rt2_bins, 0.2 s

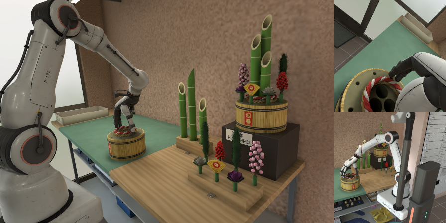R 571 234 144, -1 1 -100, 17 98 1, 130, tips 22 -9 177, 34 142 178, 9 142 178, -14 57 84, -31 58 75. Base. Camera -79 -586 461, 76 61 -23, 61 -79 -7

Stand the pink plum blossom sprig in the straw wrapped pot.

0 128 128 129 128 128 128 11 128 128 128 128 128 128 128 128 128 128 129 127 129 127 129 128 128 128
